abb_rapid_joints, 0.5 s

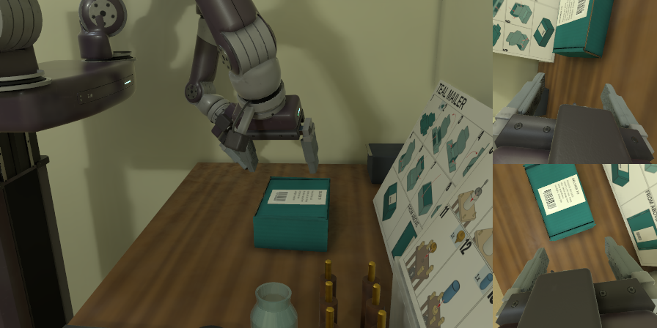R joints 10 41 18 94 -125 -36 43, 505 -159 989, 16 46 -87, 98 -21 7, 94. L joints 24 36 62 95 -48 -65 -85, 418 180 909, 71 -43 -56, -61 2 -79, 94. Torso joints 812. Base. Camera 565 -874 1225, -16 94 -31, 99 15 -4
T_ROB_R: MoveAbsJ [10.2,40.9,17.8,93.8,-124.6,-36.2,42.7], vmax, fine, tool0;
T_ROB_R: g_MoveTo 93.5;
T_ROB_L: MoveAbsJ [23.6,36.2,62.3,95.3,-48.4,-65.0,-85.2], vmax, fine, tool0;
T_ROB_L: g_MoveTo 93.7;
Set_torso [811.9];
Set_base [0.0,0.0,0.0];

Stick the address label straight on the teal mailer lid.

Stop;
